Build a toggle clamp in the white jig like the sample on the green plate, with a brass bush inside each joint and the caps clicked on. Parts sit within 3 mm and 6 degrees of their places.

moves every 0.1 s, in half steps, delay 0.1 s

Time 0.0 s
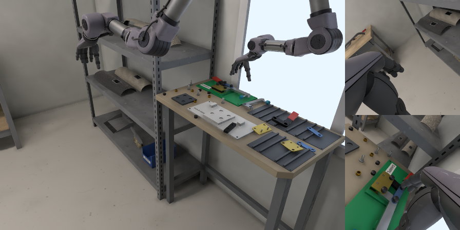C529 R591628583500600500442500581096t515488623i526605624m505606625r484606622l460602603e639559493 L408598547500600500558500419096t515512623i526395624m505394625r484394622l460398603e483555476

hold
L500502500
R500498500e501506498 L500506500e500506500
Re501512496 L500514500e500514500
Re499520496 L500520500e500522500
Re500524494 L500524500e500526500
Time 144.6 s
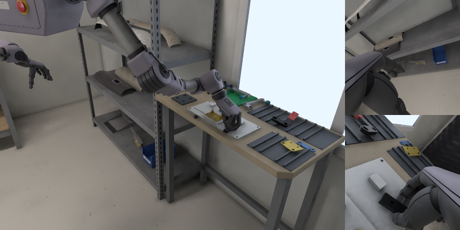C529 R563653497499600500578500437018t515530625i522563626m505563626r489540566l473538559e483582460 L332628564500600500459500409096t515512623i526395624m505394625r484394622l460398603e288560471

Rt501505499i500497499m500497499
Rt501514496i500494498m500493498r500500498l500500498
Rt502522492i499491496m500490496r500500497
R497484500499496501500t503524491i499489496m500489495r500500497l500500497
R494454500500490500500i499488496r500500497
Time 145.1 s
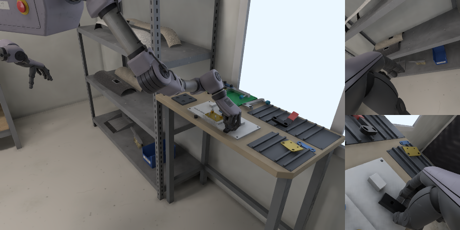C529 R563653497499600500578500437015t515532625i522562626m505562626r489540564l473538558e483582460 L332628564500600500459500409096t515512623i526395624m505394625r484394622l460398603e288560471

R480430500500482500500m500488495r500500497l500500498
R456422504500472500500t502522492r500500497l500500498
R424440511501462501500
R394460515500450503500r500501497l500501498
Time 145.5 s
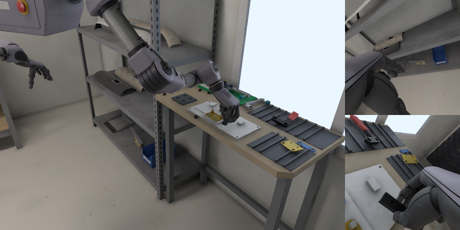C529 R556639498500600499587500450015t515533624i522562626m505562626r489540560l473538555e485572442 L332628564500600500459500409096t515512623i526395624m505394625r484394622l460398603e288560471

R376482517500444503500
R371494518501440501500t503522492r500501498l500501498
R368498518501436501500
R368498515501436501500r500501498l500501498
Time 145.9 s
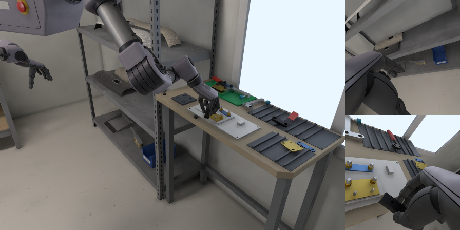C529 R530635501500600499599500489015t515533624i522562626m505562626r488541557l473539553e474570427 L332628564500600500459500409096t515512623i526395624m505394625r484394622l460398603e288560471

R368498518501438501500
R368500518501440501500
R368500518501442501500
R376498517501450501500
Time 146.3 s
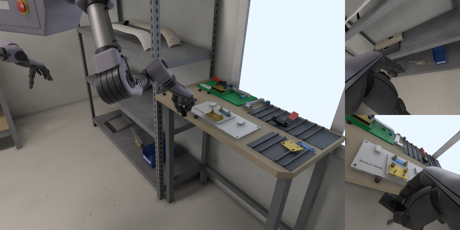C529 R506635504500600499596500528015t515533624i522562626m505562626r488542556l472540551e455573421 L332628564500600500459500409096t515512623i526395624m505394625r484394622l460398603e288560471

R391498515501460501500
R409498514501470501500
R441498508501480501500
R473498504
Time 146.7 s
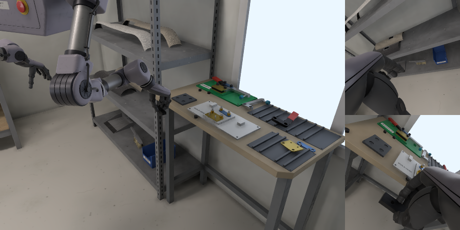C529 R483635507500600499583500555015t515533624i522562626m505562626r488542556l472540551e424576423 L332628564499600500459500409096t515512623i526395624m505394625r484394622l460398603e288560471

hold
hold
hold
B501497500
